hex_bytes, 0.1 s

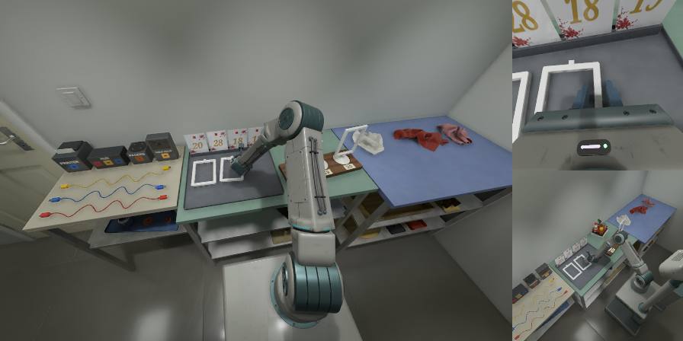R -81 690 681, -6 67 74, 100 0 9, 30. Base. Camera 714, 0 74 67, 100 0 0

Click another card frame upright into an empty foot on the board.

7F6804805800800800B9B800800800
